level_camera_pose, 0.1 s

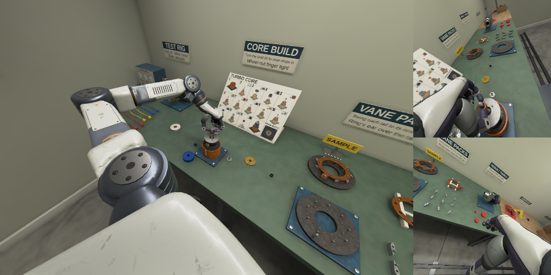R 530 249 -362, 0 100 0, 84 0 55, 96, tips 15 -12 123, 21 106 124, 4 106 125, -13 107 122, -28 104 102. L 28 415 475, -3 97 -26, -99 0 12, 8, tips 16 -28 107, 19 -58 108, 7 -44 63, -10 -43 56, -22 -42 51. Base. Head 57 43. Camera 1425, 0 69 73, 100 0 0
R633562160500600500584500555096t500500500i500500500m500500500r500500500l500500500 L507604369497597474401500512008t500500500i500500500m500500500r500500500l500500500 B500500500 E500500

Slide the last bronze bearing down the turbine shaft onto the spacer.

L507610369497597475401500512000t500497498i501508496l501501501 E499500
